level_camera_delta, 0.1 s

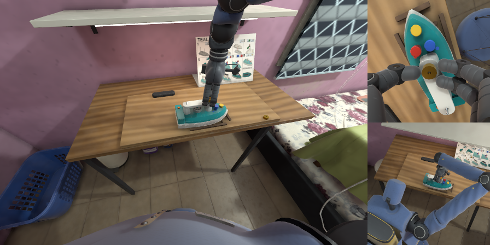R 114 345 446, -1 100 0, -23 0 -97, 25, tips 0 -24 158, 15 23 160, -15 23 160. Base. Head 3 48. Camera 479, 0 74 67, 100 0 0

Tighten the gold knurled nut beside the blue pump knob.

R499500500500450500500t500500500i500500500m500499500 B500500500
